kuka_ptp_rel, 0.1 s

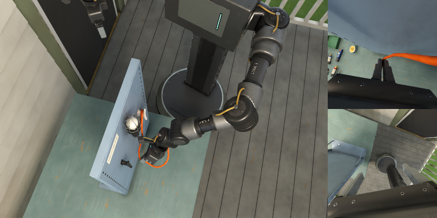R joints 157 35 -130 118 -73 49 -157, 399 -300 1355, -5 -2 -100, -68 -74 5, 110. L joints 89 13 -122 74 -28 -11 73, 702 69 984, 49 -32 -81, -87 -27 -42, 6. Torso joints 873. Camera 861 269 2233, -31 -19 -93, -53 85 0

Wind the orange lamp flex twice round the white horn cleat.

R: PTP_REL {A1 0.04, A2 0.06, A3 -0.02, A4 0.04, A5 -0.02, A6 -0.01, A7 -0.03}
L: PTP_REL {A1 0.01, A2 -0.05, A3 0.02, A4 0.07, A5 -0.06, A6 -0.09, A7 0.07}
L: GRIP(0.0)
